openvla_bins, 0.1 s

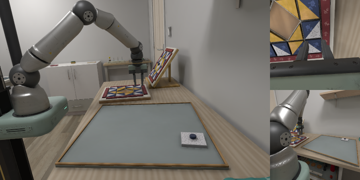R 24 -36 1089, 7 96 27, 100 -8 0, 32. Base. Camera 337, -7 -96 -27

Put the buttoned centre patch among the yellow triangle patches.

133 132 110 128 128 128 74 128 128 128
